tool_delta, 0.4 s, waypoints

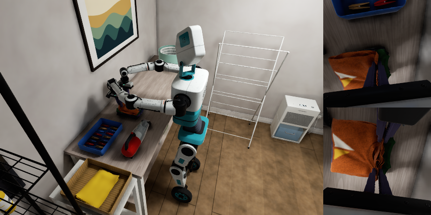R -314 1011 1403, 0 100 -4, -94 1 34, 10. L -354 1010 1298, 8 98 19, -94 1 34, 6. Base. Camera 1111, 0 62 78, 100 0 0

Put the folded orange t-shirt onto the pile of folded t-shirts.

R501508502496500500522 L500509502497500502531
